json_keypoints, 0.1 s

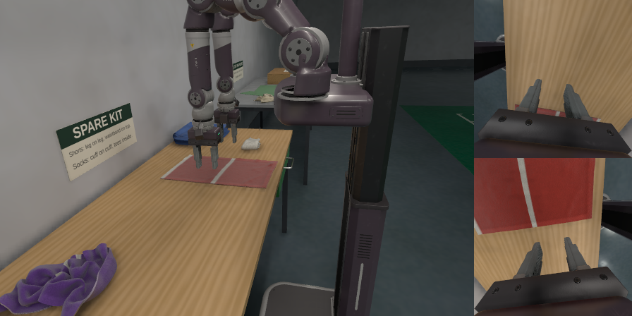R 367 -133 1009, 1 0 -100, -100 0 -1, 45. L 366 128 1012, 0 0 -100, 100 1 0, 45. Base. Camera 32 982 1401, 24 -89 -38, -97 -24 -5
{"right": {"points": [366.5, -133.4, 1129.4, 399.7, -132.8, 1009.6, 335.0, -133.0, 1009.2]}, "left": {"points": [365.4, 128.7, 1131.8, 398.5, 128.7, 1012.0, 333.4, 128.1, 1011.7]}, "base": [0.0, 0.0, 0.000]}

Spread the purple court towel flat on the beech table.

{"right": {"points": [366.4, -133.2, 1129.5, 399.6, -132.7, 1009.7, 334.9, -132.8, 1009.3]}, "left": {"points": [365.2, 129.0, 1131.9, 398.3, 128.8, 1012.0, 333.2, 128.2, 1011.7]}, "base": [11.5, 62.1, -0.001]}
